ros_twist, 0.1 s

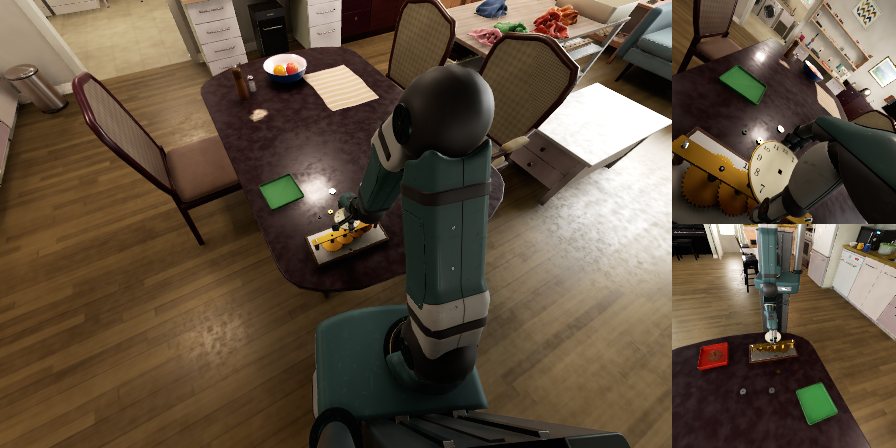R 486 93 152, 3 0 -100, 98 19 2, 82, tips 16 0 125, 24 97 126, 7 97 125. Base. Camera 9 168 863, 54 -4 -84, -8 -100 0

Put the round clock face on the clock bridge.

twist: {linear: {x: -0.009, y: 0.006, z: -0.012}, angular: {x: 0.01, y: -0.01, z: 0.05}}
gripper: {position: 0.067}
thumb: {thumb_x: 0.000, thumb_y: 0.000, thumb_z: 0.000}
index: {index_x: 0.000, index_y: 0.000, index_z: 0.000}
middle: {middle_x: 0.000, middle_y: 0.000, middle_z: 0.000}
cmd_vel: {linear: {x: 0.000, y: 0.000}, angular: {z: 0.00}}
